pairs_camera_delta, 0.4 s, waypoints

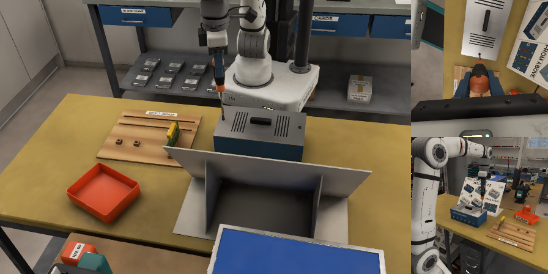R 35 -181 1037, 8 74 66, 4 66 -75, 31. Camera 1712, -7 -74 -67

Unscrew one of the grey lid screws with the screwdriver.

position x=+0 y=-2 z=-4 rotation rx=-2.3 ry=-22.9 rz=-19.5 grip=-31
